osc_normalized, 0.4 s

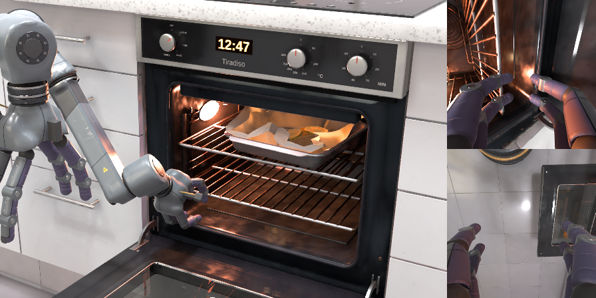R 678 124 783, 0 0 -100, 0 100 0, 151, tips 22 -87 176, 22 87 176, -22 87 176, -22 -87 176. L 568 772 499, 0 79 -62, 0 -62 -79, 32, tips 22 26 176, 22 -26 176, -22 -26 176, -22 26 176. Camera 1398 -568 1234, -45 82 -34, 87 49 1

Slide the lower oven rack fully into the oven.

[0.000, -0.001, -0.001, 0.000, 0.000, 0.000, -1.00, 0.000, 0.000, 0.000, 0.000, 0.000, 0.000, 0.000, 0.000, 0.000, 0.000, 0.000, 0.000, 0.003, 0.080, 0.005, 0.000, 0.000, 0.000, 0.55, 0.000, 0.000, 0.000, 0.000, -0.008, 0.002, 0.000, 0.000, 0.000, 0.000, 0.000, 0.000]
